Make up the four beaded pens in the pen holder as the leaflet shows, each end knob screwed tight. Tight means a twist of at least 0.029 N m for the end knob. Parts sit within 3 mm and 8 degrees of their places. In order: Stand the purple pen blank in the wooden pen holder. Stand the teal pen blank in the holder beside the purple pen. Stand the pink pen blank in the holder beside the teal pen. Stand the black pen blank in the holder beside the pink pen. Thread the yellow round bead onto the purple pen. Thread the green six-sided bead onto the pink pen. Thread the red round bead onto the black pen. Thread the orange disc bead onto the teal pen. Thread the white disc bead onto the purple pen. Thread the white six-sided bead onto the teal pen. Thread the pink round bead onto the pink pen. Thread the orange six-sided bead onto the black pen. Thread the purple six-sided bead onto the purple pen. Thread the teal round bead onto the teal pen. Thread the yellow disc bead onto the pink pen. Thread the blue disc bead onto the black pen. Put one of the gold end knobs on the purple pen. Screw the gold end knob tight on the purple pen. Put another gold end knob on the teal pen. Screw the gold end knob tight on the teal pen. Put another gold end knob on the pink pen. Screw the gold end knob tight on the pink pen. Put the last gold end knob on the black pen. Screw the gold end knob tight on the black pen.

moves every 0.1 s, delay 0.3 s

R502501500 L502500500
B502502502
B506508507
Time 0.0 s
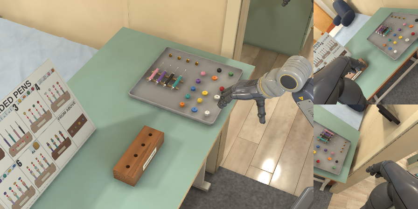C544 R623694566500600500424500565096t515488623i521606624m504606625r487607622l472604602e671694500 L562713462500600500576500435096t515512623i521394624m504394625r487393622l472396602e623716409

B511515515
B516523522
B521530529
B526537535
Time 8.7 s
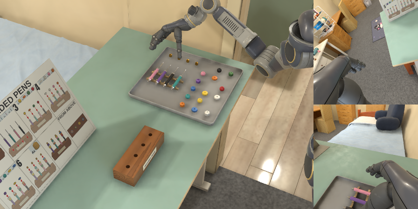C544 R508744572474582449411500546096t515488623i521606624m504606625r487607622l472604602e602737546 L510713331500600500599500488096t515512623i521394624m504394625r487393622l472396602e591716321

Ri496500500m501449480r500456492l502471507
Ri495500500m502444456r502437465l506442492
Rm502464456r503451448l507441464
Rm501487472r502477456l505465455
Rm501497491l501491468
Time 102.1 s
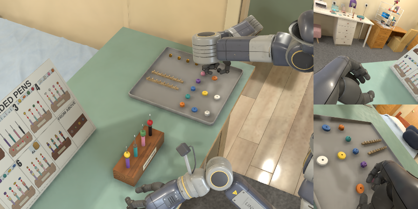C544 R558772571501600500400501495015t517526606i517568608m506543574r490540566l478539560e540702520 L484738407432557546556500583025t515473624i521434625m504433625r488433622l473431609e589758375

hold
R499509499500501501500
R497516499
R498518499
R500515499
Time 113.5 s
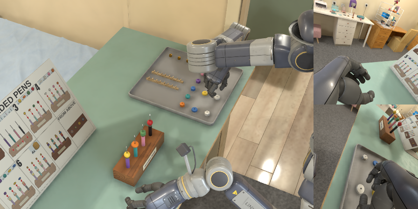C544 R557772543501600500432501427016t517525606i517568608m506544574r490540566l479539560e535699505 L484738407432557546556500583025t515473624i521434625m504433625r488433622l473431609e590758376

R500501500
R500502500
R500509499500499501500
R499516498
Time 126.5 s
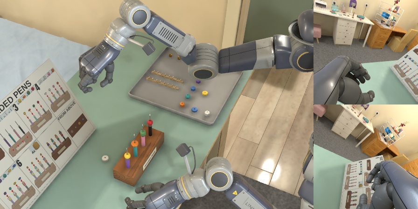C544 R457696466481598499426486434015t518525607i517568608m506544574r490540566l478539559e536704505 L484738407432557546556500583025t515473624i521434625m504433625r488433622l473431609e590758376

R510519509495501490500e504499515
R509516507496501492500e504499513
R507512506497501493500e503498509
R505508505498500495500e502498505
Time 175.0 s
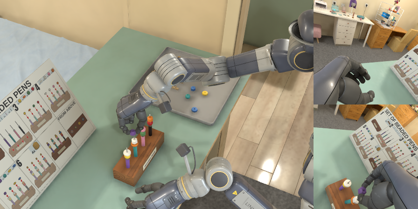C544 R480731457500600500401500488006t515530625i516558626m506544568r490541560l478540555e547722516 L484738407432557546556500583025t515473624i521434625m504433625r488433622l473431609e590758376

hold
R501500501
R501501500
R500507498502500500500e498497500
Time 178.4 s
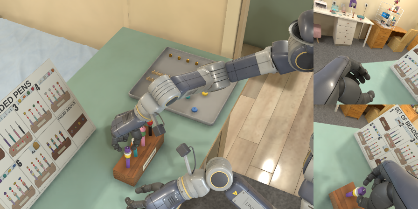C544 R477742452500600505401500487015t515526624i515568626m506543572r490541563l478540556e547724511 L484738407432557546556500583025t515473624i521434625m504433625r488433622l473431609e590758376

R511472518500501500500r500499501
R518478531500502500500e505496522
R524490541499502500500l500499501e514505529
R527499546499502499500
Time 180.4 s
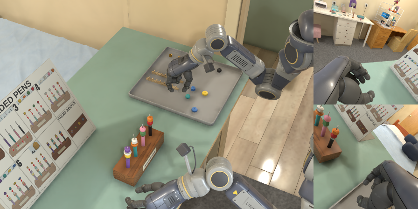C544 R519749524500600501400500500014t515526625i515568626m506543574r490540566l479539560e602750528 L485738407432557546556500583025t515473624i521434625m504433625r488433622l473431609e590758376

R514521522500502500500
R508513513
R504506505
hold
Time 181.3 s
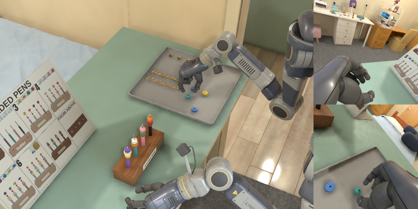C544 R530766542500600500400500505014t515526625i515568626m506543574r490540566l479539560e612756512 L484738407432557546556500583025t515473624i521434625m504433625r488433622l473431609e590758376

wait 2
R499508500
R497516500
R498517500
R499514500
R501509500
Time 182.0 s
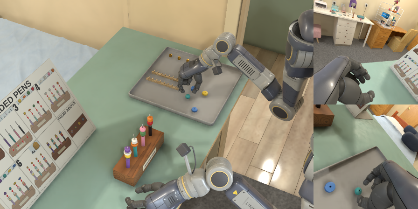C544 R529768542500600500400500505014t515526625i515568626m506543574r490540566l479539560e612757512 L485738407432557546556500583025t515473624i521434625m504433625r488433622l473431609e590758376

hold
hold
Rt500505500i501493500
Rt500506500
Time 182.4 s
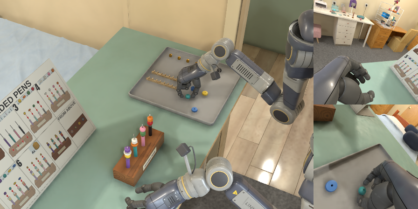C544 R529773542500600500400500504014t515526625i515568626m506543574r490540566l479539560e612757508 L484738407432557546556500583025t515473624i521434625m504433625r488433622l473431609e590758376

Ri501492500
Rt500505500i501493500
Rt500501499i500497499
Rt501505498i501493497m500500499r500500499l500500499
R501499499t501506498m500500497r500500497l501500497
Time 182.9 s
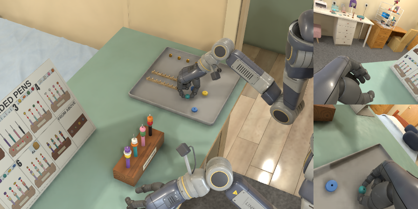C544 R529773542500600500400500505007t515531625i516562626m506543574r490540566l479539560e612757508 L484738407432557546556500583025t515473624i521434625m504433625r488433622l473431609e590758376

R500491499t501508498i501494498
R499481498t500507499m500500497r500500497e501496519
R496474491501499500500i500495499m500500497r500501498l500501498e498494524
R491471482m500500497r500501498e493492527
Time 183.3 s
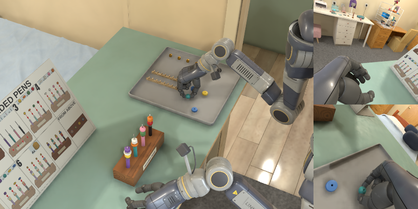C544 R529773542500600500400500505006t515531624i516559625m506544573r490540565l479539559e612757508 L484738407432557546556500583025t515473624i521434625m504433625r488433622l473431609e590758376

R485469472500498500500e487490530
R482468467499497500500m500500498r499501498l500501499e481487532
R480468465e474485533
R480468465500498501500
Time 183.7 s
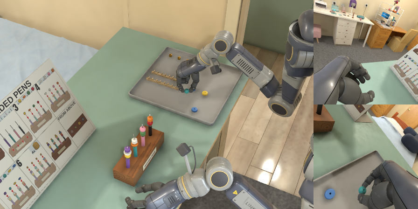C544 R526762539500600501400500504005t515531625i516560626m507544569r491540562l479540556e611755517 L485738407432557546556500583025t515473624i521434625m504433625r488433622l473431609e590758376

R481468465500497501500
R481468465500497500500
R480471464500497500500
R479474462
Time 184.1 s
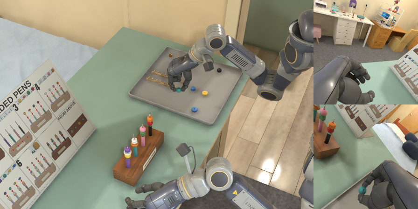C544 R517748524500600501400500500005t515531625i516560626m507544568r490541560l479541555e601749530 L484738407432557546556500583025t515473624i521434625m504433625r488433622l473431609e590758376

R477480460499498500500e456476503
R476486458499497500500e459478497
R476493456500497500500e463482490
R475498456500497501500e466485485
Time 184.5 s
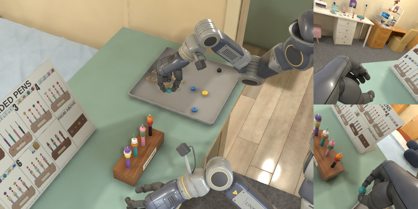C544 R509736511500600501400500496005t515531625i516560626m507544567r490541560l478541555e582739537 L484738407432557546556500583025t515473624i521434625m504433625r488433622l473431609e590758376

R475501455500497501500
R475502456500498501500
R476502456500498501500
R477501459500498501500
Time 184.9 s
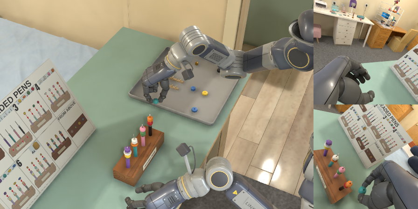C544 R497731490501600500400501492005t515531625i516560626m507544567r490541560l478541555e565730533 L484738407432557546556500583025t515473624i521434625m504433625r488433622l473431609e590758376

R482501468499498501500
R488501479
R495501490
hold
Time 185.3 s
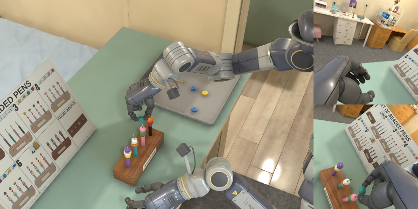C544 R485731471500600501401501489005t515531625i516560626m507544567r490541560l478541555e553725523 L484738407432557546556500583025t515473624i521434625m504433625r488433622l473431609e590758376

Rt502507498
hold
hold
hold
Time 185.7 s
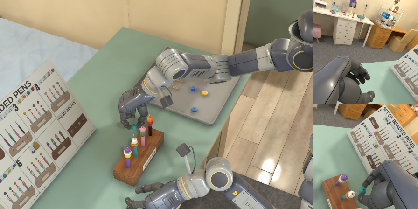C544 R482732465500600500401500488005t515531625i516560626m507544567r490541560l478541555e550724519 L484738407432557546556500583025t515473624i521434625m504433625r488433622l473431609e590758376

hold
hold
hold
R501504501500499497500e498495502
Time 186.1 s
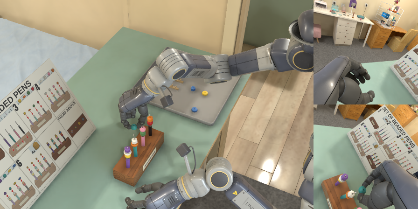C544 R482732465500600500401500488005t516532624i516560626m507544567r490541560l478541555e550724520 L484738407432557546556500583025t515473624i521434625m504433625r488433622l473431609e590758376

R500508501499499494500
R498510502498500493500
R498511501498500492500
R500510501
R501508500t500506499
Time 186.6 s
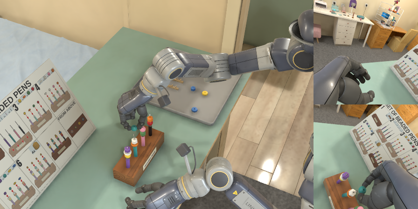C544 R482734465506600499401505487005t516532624i516560626m507544567r490541560l478541555e549723520 L484738407432557546556500583025t515473624i521434625m504433625r488433622l473431609e590758376

R502509500500500500500
R502510499
R501513499
R501514499
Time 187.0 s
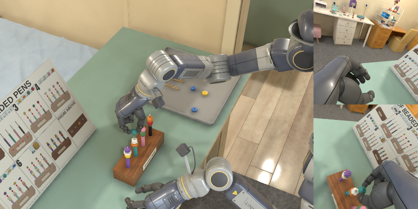C544 R481738465511599498402511487005t516531625i516560626m507544567r490541560l478541555e549723519 L484738407432557546556500583025t515473624i521434625m504433625r488433622l473431609e590758376

R502509499
hold
hold
hold
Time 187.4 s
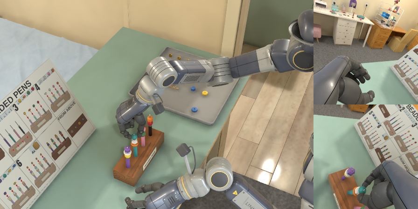C544 R482743465512599498402511487005t515531625i516560626m507544567r490541560l478541555e551726519 L484738407432557546556500583025t515473624i521434625m504433625r488433622l473431609e590758376

Rt500503499i501497499
Rt499500500i500499500
Rt500498500i500502500
Rt500497500i499503500
Rt500496500i499504500
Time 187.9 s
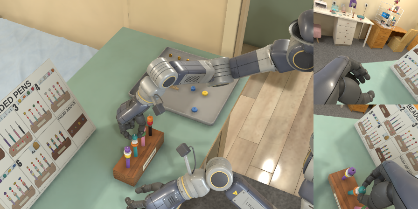C544 R482743465512599498402511487006t515531625i516560626m507544567r490541560l478541555e551726519 L484738407432557546556500583025t515473624i521434625m504433625r488433622l473431609e590758376

Rt500495500i499506500m500500502r500500502l500499501
Rt500497500i500505500m500499503r500499503l500499503
Rm500499504r500499504l501498503
Rt500501500m500499503r500499503l501499503
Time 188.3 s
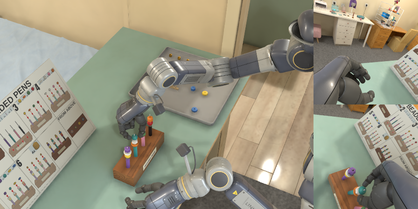C544 R482743465512599498402511487011t515527625i515563626m507544567r490541560l478541555e551726519 L484738407432557546556500583025t515473624i521434625m504433625r488433622l473431609e590758376

Rm500500502r500500502l500500502
R501498500m500500502r500500502
R501492500l500500501
R501484500m499501502
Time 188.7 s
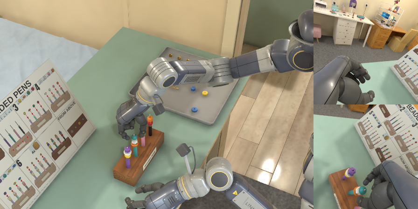C544 R482743465512599498402511487014t515526625i515567626m507543572r490540564l479539558e551726519 L484738407432557546556500583025t515473624i521434625m504433625r488433622l473431609e590758376

R501476500
R501476500
R501481500t500500499
R501490500
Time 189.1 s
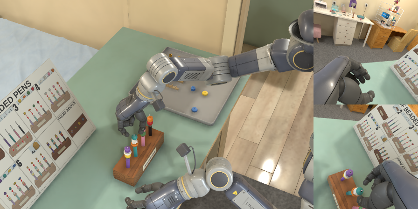C544 R482738465512599498402511487014t515526625i515568626m506543574r490540566l478539559e550724518 L484738407432557546556500583025t515473624i521434625m504433625r488433622l473431609e590758376

R501496500
hold
hold
hold
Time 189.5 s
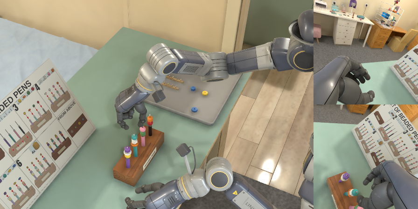C544 R482731465512599498402511487014t515526624i515568626m506543574r490540566l478539559e547720518 L484738407432557546556500583025t515473624i521434625m504433625r488433622l473431609e590758376

R502501501t500499501i499501500
Rt500491502i499511502
Rt500478502i499524501
Rt500468499i500532498
Rt501470497i501527496
Rt500481497
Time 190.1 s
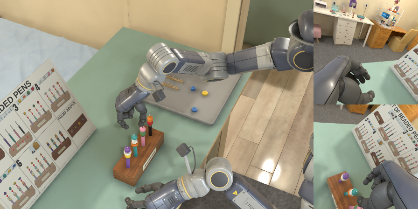C544 R482731465512599498402511487018t515524625i515570626m506543574r490540566l478539559e547720518 L484738407432557546556500583025t515473624i521434625m504433625r488433622l473431609e590758376

hold
hold
hold
hold
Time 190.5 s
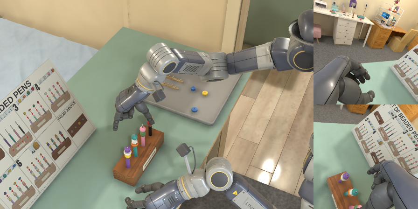C544 R482731465512599498402511487069t515490624i515604624m506544574r490540566l478539559e547720518 L484738407432557546556500583025t515473624i521434625m504433625r488433622l473431609e590758376

hold
R502500501t500503501i500498501
R507500509t500513502i499485502e503500509
R515501519500501501500t500515500i499483499e510505516
R524501530500502501500t500512499i500486497
R531501539500502501500t500508495i500490488
R534501543500502501500t500509490i501489484
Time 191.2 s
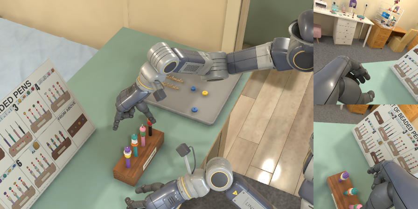C544 R483730466511599498402511487066t515492624i515602625m506544574r490540566l478539559e547720519 L484738407432557546556500583025t515473624i521434625m504433625r488433622l473431609e590758376

R535501543501502501500t501511484i501490487
R535502543501502501500t501510486i502490493e533514522
R534505543501502501500t501511491i501491498e536515520
R533511542501502501500t501510497i501495500e541519513
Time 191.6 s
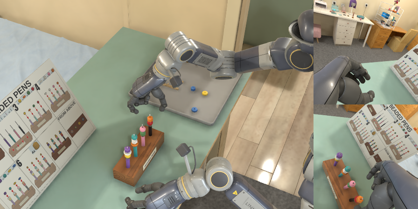C544 R495731482509600497401509490040t515508620i515581615m506544574r490540566l478539559e558727529 L485738407432557546556500583025t515473624i521434625m504433625r488433622l473431609e590758376

R533517540501503501500t500503500i500498500e545522506
R531523538t500500499i501497499m500500498r500500498l501500498
R530528537501502500500t500500499i500498500m501500500r500500501l501500500
R529530536501502501500t500502500r500500501
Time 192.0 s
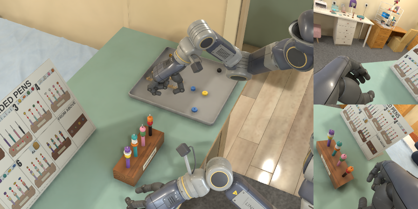C544 R509733500506600498400506493021t516521606i517570608m506544574r490540566l478539559e575736537 L484738407432557546556500583025t515473624i521434625m504433625r488433622l473431609e590758376

R528531535501502501500t501501500m500500501l500500501
R528532535501503501500t500502500i500497499m500500499r500500499l500500499
R528532534501503501500t500502500i500500499m499500500r500501500l500500501
R528531534501502501500t500502500i500498499r500500499l500500499
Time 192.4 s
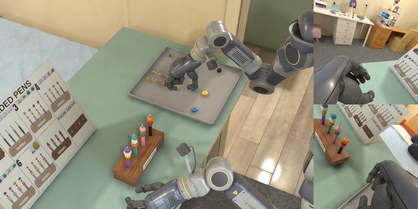C544 R522744517505600498400504497018t517523606i517568608m506544574r490540566l479539559e598748531 L485738407432557546556500583025t515473624i521434625m504433625r488433622l473431609e590758376

R528531535501502502500i500502500m500500501r500500501l500500501
R528531535501502502500i500501501
R527530533501502501500e496505469
R521524526e493503480
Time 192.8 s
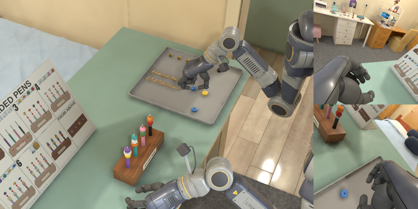C544 R533756530503600499400503501016t517525606i517567607m506543573r490540566l479539559e612756512 L485738407432557546556500583025t515473624i521434625m504433625r488433622l473431609e590758376

R515517517501501500500e495501490
R508509509
hold
hold
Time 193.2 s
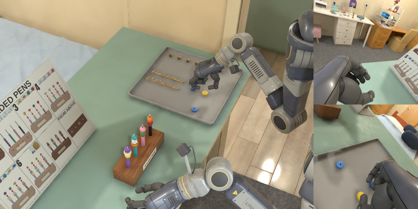C544 R545770546500600499400500504015t517525606i517568608m506543574r490540566l479539560e612759498 L485738407432557546556500583025t515473624i521434625m504433625r488433622l473431609e590758376

hold
hold
hold
R501500499
hold
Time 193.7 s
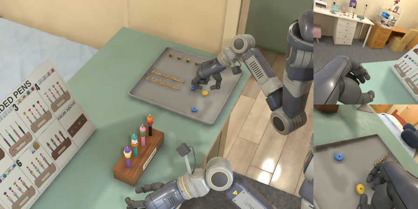C544 R547772548500600500400500505015t517525606i517568608m506543574r490540566l479539560e611759496 L484738407432557546556500583025t515473624i521434625m504433625r488433622l473431609e590758376

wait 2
R498508500
R497516500
R498518500
R500515499
R501508499
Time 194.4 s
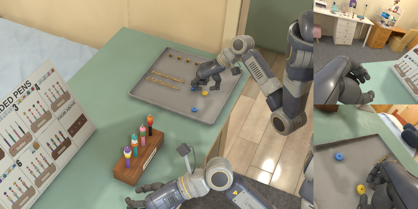C544 R546774548500600500400500505015t517525606i517568608m506543574r490540566l479539560e611759496 L485738407432557546556500583025t515473624i521434625m504433625r488433622l473431609e590758376

R501503499
Rt500504500i500496500
hold
Rt500504500
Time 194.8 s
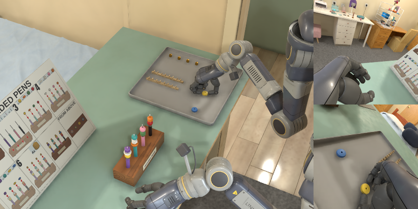C544 R545778548500600500400500505015t517525606i517568607m506543574r490540566l479539560e611759493 L485738407432557546556500583025t515473624i521434625m504433625r488433622l473431609e590758376

Ri500496501
Rt500502501i500496501
Rt501502501
Rt501500500i500499500r500500499l500500499
Rt501501499i501499499m500500497r500500497l501500497
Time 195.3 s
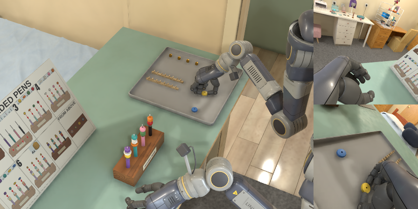C544 R545778548500600500400500505010t517529606i518564607m506543574r490540566l479539560e611759493 L485738407432557546556500583025t515473624i521434625m504433625r488433622l473431609e590758376

Rt500501498
R501499500t500504499i500496499m500500497r500500497
R501493499t500503499m500500497r500500497l500500497
R499484498i500496499m500500497
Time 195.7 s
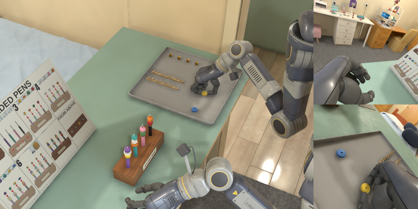C544 R545778548500600500400500505009t517530607i518563607m506543574r490540566l478539559e611759493 L484738407432557546556500583025t515473624i521434625m504433625r488433622l473431609e590758376

R496477494m500500497r500500497
R487473483500499500500m500500497r500501498l500501498
R479473471500497500500t500503499m500500497r500501498
R474473465500497500500
